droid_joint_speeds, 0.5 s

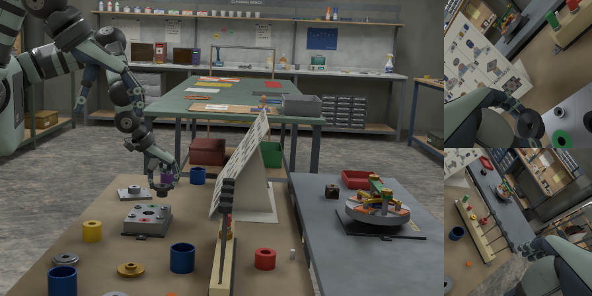R joints 158 -2 -86 113 -75 -27 -23, 339 -448 372, 0 0 -100, 100 0 0, 81, tips 13 -10 103, 18 89 104, 3 90 105, -11 90 102. L joints 114 10 54 112 58 26 8, 489 47 93, 0 0 -100, -100 1 0, 40, tips 13 -10 105, 20 -63 105, 5 -63 105, -9 -35 48. Torso joints 710. Base. Camera 334 -1346 502, 22 95 -21, 98 -21 4

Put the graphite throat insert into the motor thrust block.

[0.00, -0.01, 0.00, 0.00, 0.00, 0.00, 0.00, 0.00, 0.000, 0.000, 0.000, 0.000, 0.000, 0.000, 0.000, 0.000, 0.000, 0.000, 0.000, 0.000, -0.07, -0.43, 0.13, -0.03, 0.26, -0.02, 0.47, 0.69, 0.000, 0.000, 0.000, 0.000, 0.000, 0.000, 0.000, 0.000, 0.000, 0.000, 0.000, 0.000, 0.000, 0.000, 0.000, 0.000]
